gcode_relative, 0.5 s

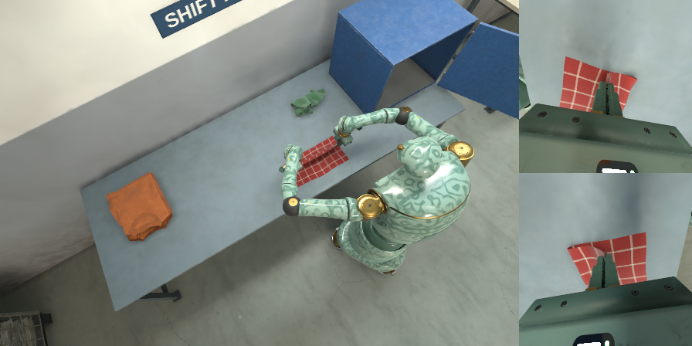R 507 51 73, 3 1 -100, -100 -2 -3, 2. L 510 360 74, 4 -1 -100, 100 3 4, 2. Base. Camera -42 685 1547, 39 -9 -92, -47 -88 -11

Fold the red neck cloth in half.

T1 G91 G1 X-35.6 Y-2.1 Z-40.7 A-0.1 B1.7 C0.0 S0.9
T2 G91 G1 X-33.4 Y-1.2 Z-40.8 A0.1 B1.7 C0.0 S0.0
